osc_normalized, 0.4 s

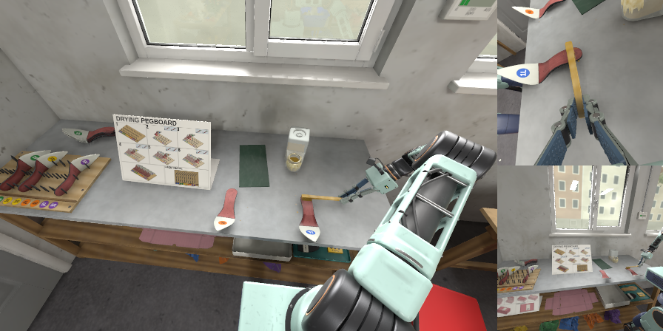R 487 -206 44, -16 64 -75, 98 0 -21, 13. Base. Head 6 49. Camera -2 143 763, 66 7 -75, 10 -99 0

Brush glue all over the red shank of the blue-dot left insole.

[0.135, 0.004, -0.030, -0.022, -0.004, -0.002, 0.87, 0.000, 0.000, 0.000, 0.000, 0.000]
